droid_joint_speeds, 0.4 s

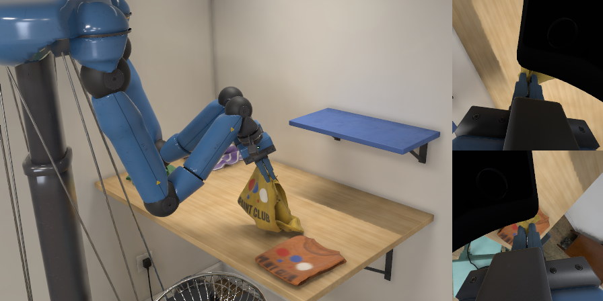R joints -23 12 123 -9 -114 -72, 500 -76 224, 38 0 -93, 93 0 38, 7. L joints -27 14 120 -11 -114 -69, 500 46 225, 38 0 -93, -93 0 -38, 7. Torso joints 677. Base. Camera 167 -1427 815, 14 93 -34, 99 -17 -4

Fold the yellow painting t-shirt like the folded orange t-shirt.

[0.00, 0.03, 0.01, 0.00, -0.04, -0.01, 0.94, 0.00, 0.02, 0.01, 0.00, -0.03, -0.01, 0.94, 0.092, 0.000, 0.000, 0.000]
